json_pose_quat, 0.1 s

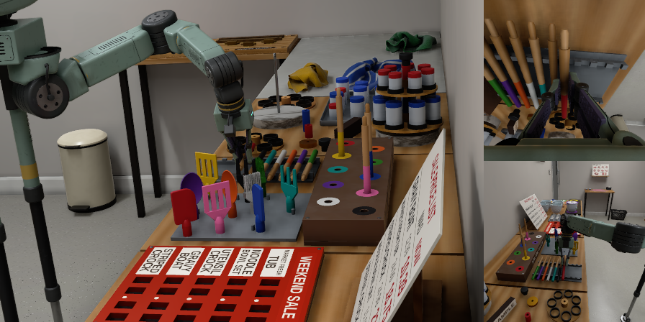R 717 -19 54, 8 31 -95, -100 8 -6, 13. Base. Camera 948 -1878 655, -12 94 -31, 99 10 -8
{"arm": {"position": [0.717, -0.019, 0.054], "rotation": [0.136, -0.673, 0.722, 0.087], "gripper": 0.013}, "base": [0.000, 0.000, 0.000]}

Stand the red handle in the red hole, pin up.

{"arm": {"position": [0.738, -0.014, 0.084], "rotation": [0.182, -0.736, 0.652, 0.009], "gripper": 0.000}}
